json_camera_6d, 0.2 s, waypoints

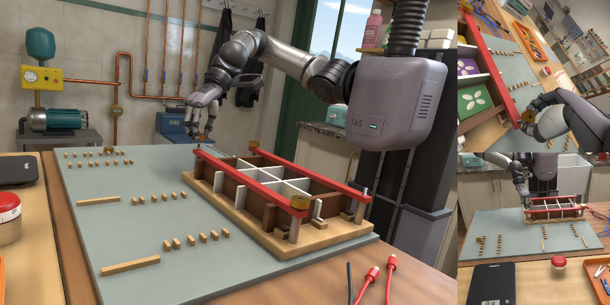R -63 -40 683, -11 96 26, -64 13 -76, 18, tips 13 24 104, 20 55 105, 5 56 105, -8 36 47. Base. Camera 261, 12 -96 -25
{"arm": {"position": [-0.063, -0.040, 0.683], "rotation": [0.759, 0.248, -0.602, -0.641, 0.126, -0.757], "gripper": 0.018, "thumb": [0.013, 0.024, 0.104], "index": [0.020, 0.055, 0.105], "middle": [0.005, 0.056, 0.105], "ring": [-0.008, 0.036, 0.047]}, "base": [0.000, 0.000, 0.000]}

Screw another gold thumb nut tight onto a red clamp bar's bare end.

{"arm": {"position": [-0.063, -0.034, 0.685], "rotation": [0.759, 0.248, -0.602, -0.641, 0.126, -0.757], "gripper": 0.003, "thumb": [0.015, 0.042, 0.098], "index": [0.018, 0.045, 0.102], "middle": [0.005, 0.047, 0.101], "ring": [-0.008, 0.036, 0.047]}, "base": [0.000, 0.000, 0.000]}
